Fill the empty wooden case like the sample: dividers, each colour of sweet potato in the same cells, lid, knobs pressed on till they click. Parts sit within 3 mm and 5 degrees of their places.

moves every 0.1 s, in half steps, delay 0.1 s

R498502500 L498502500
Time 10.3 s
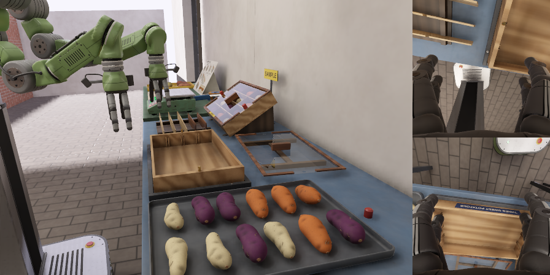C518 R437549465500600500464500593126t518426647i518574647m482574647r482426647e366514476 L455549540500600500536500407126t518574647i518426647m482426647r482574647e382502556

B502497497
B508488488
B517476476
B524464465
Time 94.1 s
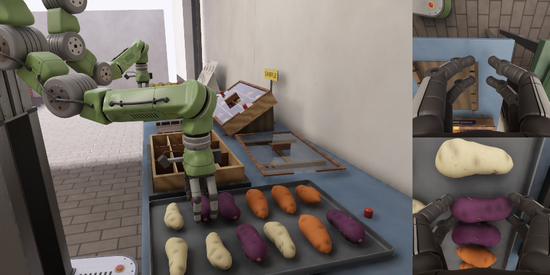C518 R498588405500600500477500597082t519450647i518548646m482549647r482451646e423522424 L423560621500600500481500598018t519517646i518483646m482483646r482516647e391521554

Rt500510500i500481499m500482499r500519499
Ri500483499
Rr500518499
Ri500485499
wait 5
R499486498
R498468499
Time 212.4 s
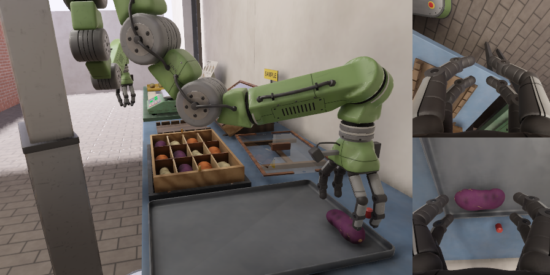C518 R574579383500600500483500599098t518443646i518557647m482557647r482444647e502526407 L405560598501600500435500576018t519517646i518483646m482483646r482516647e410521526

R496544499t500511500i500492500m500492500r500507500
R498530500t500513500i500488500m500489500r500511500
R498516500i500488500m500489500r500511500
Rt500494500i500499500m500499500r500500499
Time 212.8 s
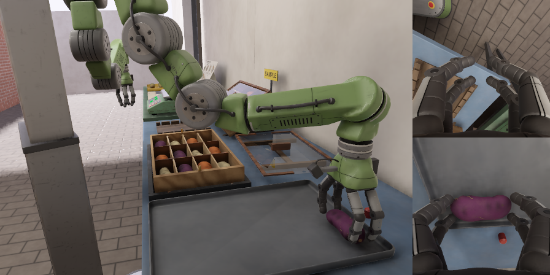C518 R574587383500600500483500599082t518452646i518550647m482550647r482449647e501527407 L405560598500600500435500576018t519517646i518483646m482483646r482516647e410521526

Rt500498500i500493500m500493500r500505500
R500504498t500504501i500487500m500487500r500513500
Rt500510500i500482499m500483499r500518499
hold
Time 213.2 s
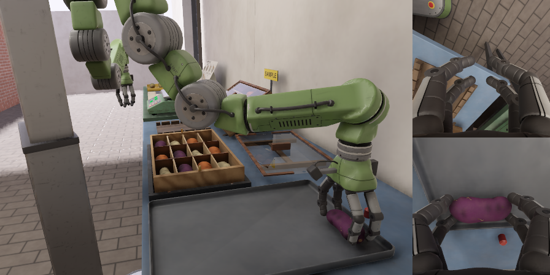C518 R574588383500600500483500599081t518450647i518547646m482547647r482451647e501527407 L405560599501600500435500576018t519517646i518483646m482483646r482516647e410521526

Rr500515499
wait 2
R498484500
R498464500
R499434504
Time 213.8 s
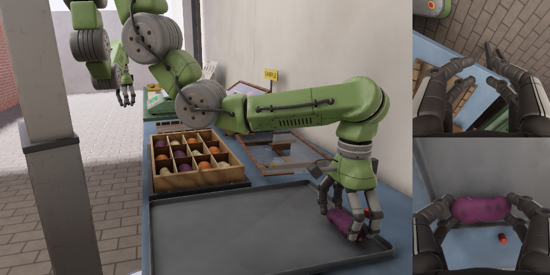C518 R574586383500600500483500599079t519451647i518546647m482546647r482453646e501527407 L405560598500600500435500576018t519517646i518483646m482483646r482516647e410521526

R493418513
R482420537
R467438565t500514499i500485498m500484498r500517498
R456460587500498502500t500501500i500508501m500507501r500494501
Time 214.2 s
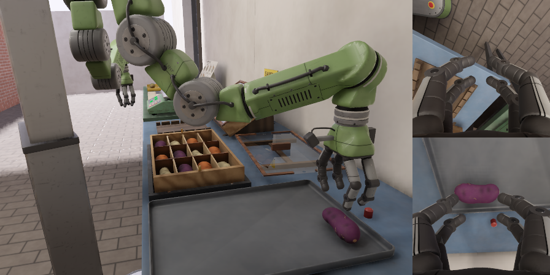C518 R571569390501600500483500599052t518462646i518530645m482531646r482469645e498526410 L405560598500600500435500576018t519517646i518483646m482483646r482516647e410521526

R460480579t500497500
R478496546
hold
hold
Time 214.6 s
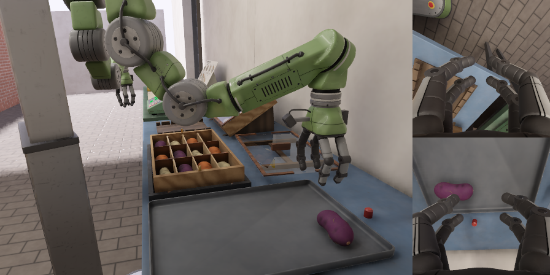C518 R566566401500600499482501598065t518459646i518540647m482540647r482460647e493527414 L404561599501600500435500576018t519517646i518483646m482483646r482516647e410521526

R503506478500502500500i500502500m500501500r500498500
R506510456t500494500i500507500m500507500r500493500
R508516434500504500500t500489500i500512500m500512500r500488500
R508524424502504500500t500485500i500515500m500515500r500485500
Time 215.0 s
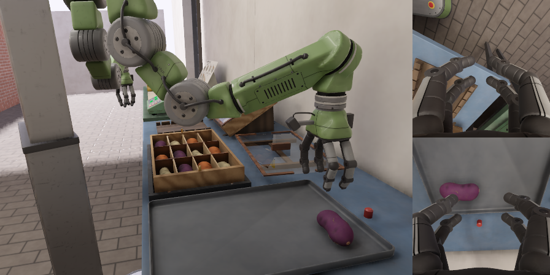C518 R567567395500600499483501599072t518456646i518544647m482544647r482456647e494527413 L405560599501600500435500576018t519517646i518483646m482483646r482516647e410521526

R508532434
R506538452500502500500t500495500
R504540474
R500536490
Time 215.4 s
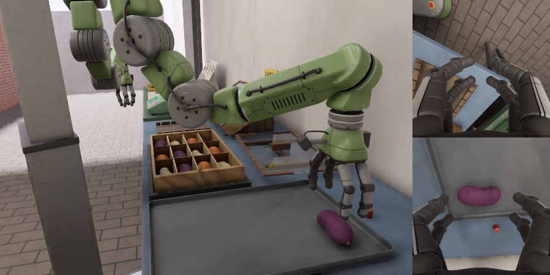C518 R568574383499600501485499599097t518443647i518556647m482556647r482444647e497527408 L405560598501600500435500576018t519517646i518483646m482483646r482516647e410521526

R498522500
hold
R500502500
hold
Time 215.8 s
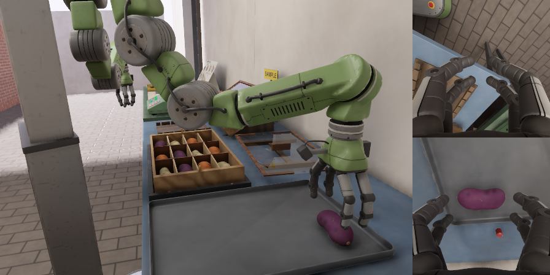C518 R568577383500600500485500599097t518444647i518557647m482556647r482443647e497528408 L405560598501600500435500576018t519517646i518483646m482483646r482516647e410521526

hold
R500506500500502500500
R500510500
R498514500
R498514498
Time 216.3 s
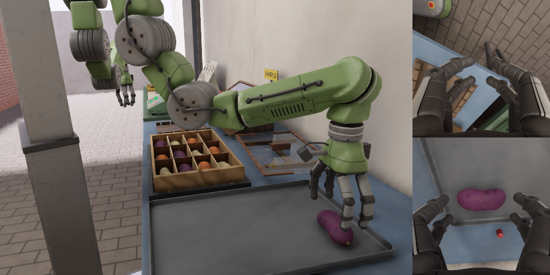C518 R568578383500600500486500599097t518444647i518557647m482556647r482443647e497528408 L405560598500600500435500576018t519517646i518483646m482483646r482516647e410521526

R500514498
R500514500
R500514500
R500514500
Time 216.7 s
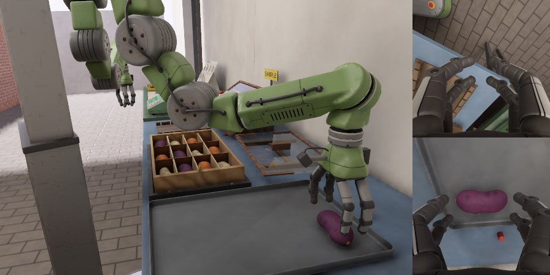C518 R568581383500600500486500599097t518444647i518557647m482556647r482443647e497528408 L405560598500600500435500576018t519517646i518483646m482483646r482516647e410521526

R500512500500500498500
R498514500
R498514500
R500514498
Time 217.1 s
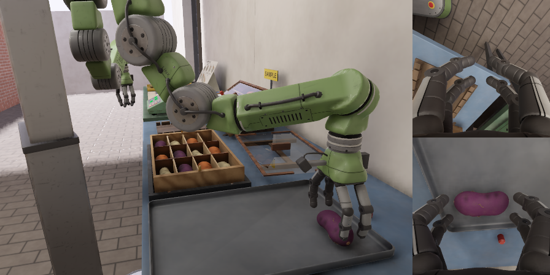C518 R568584383500600500486500599097t518444647i518557647m482556647r482443647e496529408 L405560598500600500435500576018t519517646i518483646m482483646r482516647e410521526

R500514500
R498514500
R498514500
R500514500
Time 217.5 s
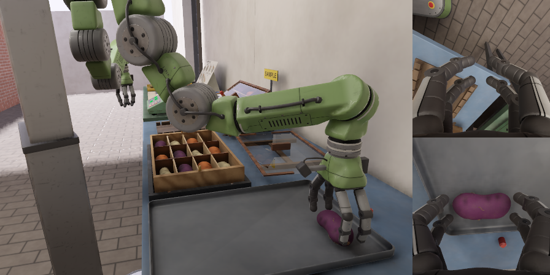C518 R569586383500600500486500599097t518444647i518557647m482556647r482443647e496529408 L405560598500600500435500576018t519517646i518483646m482483646r482516647e410521526

R500514500
R500512500
hold
hold
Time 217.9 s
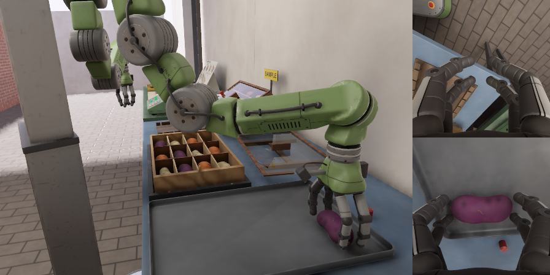C518 R569588383500600500486500599097t518444647i518557647m482556647r482443647e496529408 L405560598500600500435500576018t519517646i518483646m482483646r482516647e410521526

R498502500t500502500
Rt500507500i500494500m500495500r500505500
Rt500513500i500489500m500489500r500511500
Rt500510500i500488500m500489500r500511500
Rt500503500i500489500m500489500r500511500
Rt500496500i500497500m500496500r500502500
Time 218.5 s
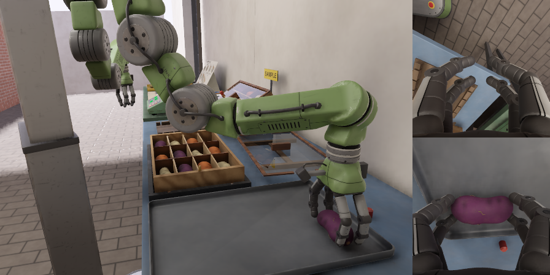C518 R569589383500600500486500599080t518453647i518549647m482549647r482451647e496529408 L405560598500600500435500576018t519517646i518483646m482483646r482516647e410521526

Rt500502500i500491500m500490500r500509500
Rt500509500i500485499m500485499r500516499
Rt500508500i500484499m500484499r500517499
hold
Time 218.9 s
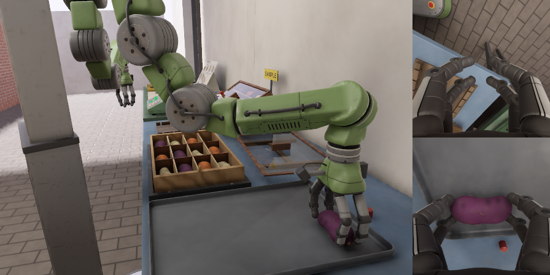C518 R569589383500600500486500599078t518452647i518546647m482547647r482451647e496529408 L405560598500600500435500576018t519517646i518483646m482483646r482516647e410521526

hold
Rr500517499
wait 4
R500484498
R500462500
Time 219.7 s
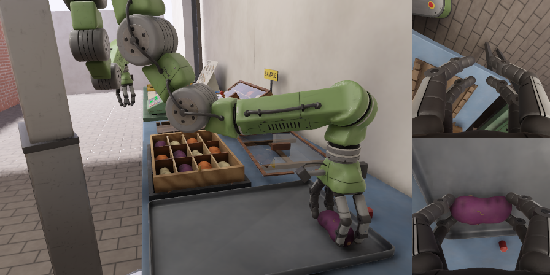C518 R569588383500600500486500599077t519452647i518545647m482546647r482452647e496529408 L405560598500600500435500576018t519517646i518483646m482483646r482516647e410521526

R500434502i500487499
R494418511r500516499
R486420534
R474434562
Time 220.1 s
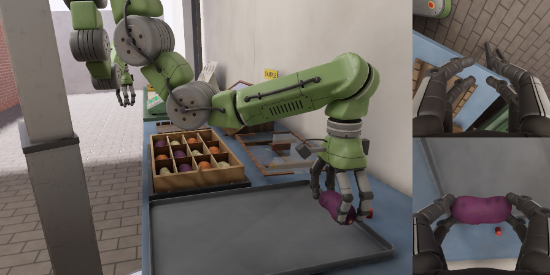C518 R568574384501600500486500599076t519453647i518545647m482546647r482452647e496528408 L405560598500600500435500576018t519517646i518483646m482483646r482516647e410521526

R465456586500498502500
R461476602i500487499
R458492609
R458498609
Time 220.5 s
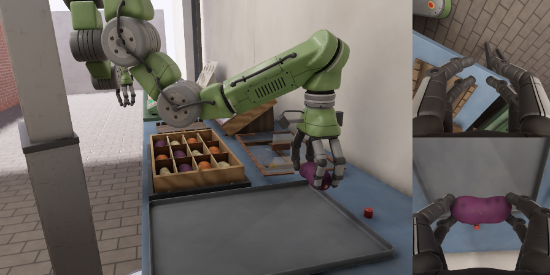C518 R561566402501600499485501599076t519453647i518545647m482546647r482451647e490528414 L405560599500600500435500576018t519517646i518483646m482483646r482516647e410521526

R456502609502498500500
R456504609
R456504609
R456502609502498502500
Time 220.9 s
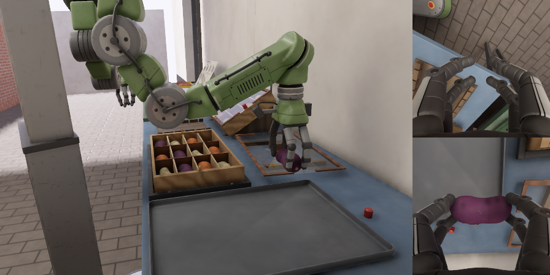C518 R552566424501600499485501599076t519453647i518545647m482546647r482451647e480530419 L405560598500600500435500576018t519517646i518483646m482483646r482516647e410521526

R454504609
R454502609502498500500
R450504608
R450502608504498501500
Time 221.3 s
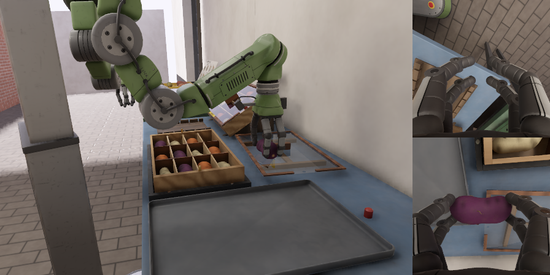C518 R543566446501600499484501599075t519453647i518545647m482546647r482451647e476531421 L405560599500600500435500576018t519517646i518483646m482483646r482516647e410521526

R448502605
R448502605502498500500
R446502605
R444502604502498502500
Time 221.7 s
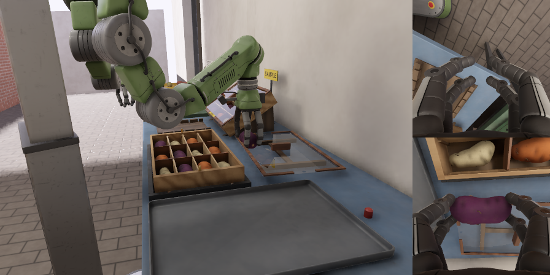C518 R533566468501600499483501598075t519453647i518544647m482546647r482451647e475532424 L405560599500600500435500576018t519517646i518483646m482483646r482516647e410521526

R444502604
R442502604502498500500
R443502602502498500500
R443502602
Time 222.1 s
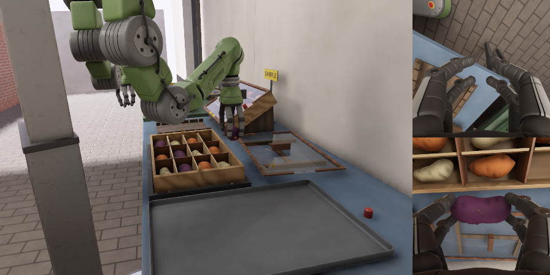C518 R521566489501600499482501598073t519454647i518543647m482546647r482451647e477531431 L405560599500600500435500576018t519517646i518483646m482483646r482516647e410521526

R443502602502498500500
R443502602
R444504598
R448510589
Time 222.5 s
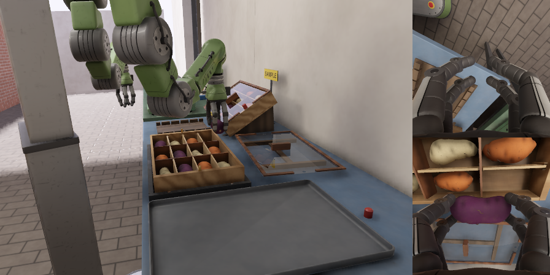C518 R510566510501600499481501598073t519454647i518543647m482546647r482451647e479530443 L405560599500600500435500576018t519517646i518483646m482483646r482516647e410521525

R463516564502498500500
R477520538
R488516516
hold
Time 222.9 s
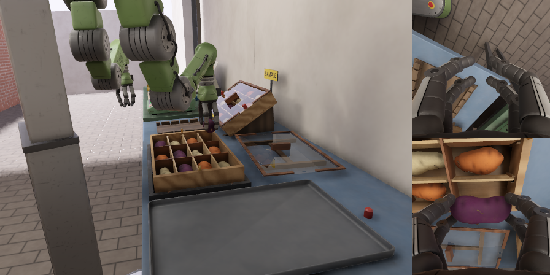C518 R503569522501600499480501598073t519454647i518543647m482546647r482451647e479528452 L405561599500600500435500576018t519517646i518483646m482483646r482516647e410521525

hold
R500500498502500500500
hold
hold
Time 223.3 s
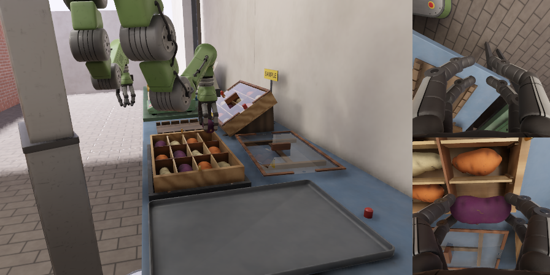C518 R503570522500600500480500598073t519454647i518543647m482546647r482451647e479528452 L405561599501600500435500576018t519517646i518483646m482483646r482516647e410521526

R497522495
R495542493
R495554493
R499552496
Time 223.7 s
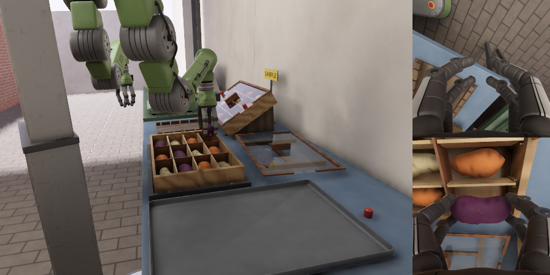C518 R503575522500600500480500598073t519454647i518543647m482546647r482451647e478529451 L405561599501600500435501576018t519517646i518483646m482483646r482516647e410521526

R498546498
R500534498
Rt500503500i500492500m500490500r500512500
Rt499500500i500500501m500497500r500505500
